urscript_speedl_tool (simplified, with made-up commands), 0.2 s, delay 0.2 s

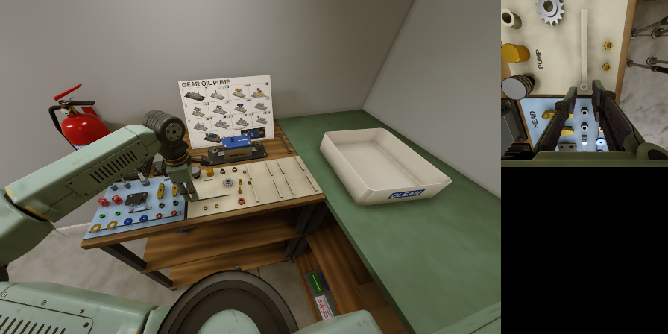R -199 452 341, 0 100 0, 22 0 -98, 26. Camera 511, 0 70 71, 100 0 0

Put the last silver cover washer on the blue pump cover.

speedl(in_tool([0.000, -0.002, 0.010, 0.00, 0.00, 0.00]), a=5)
rq_move(201)
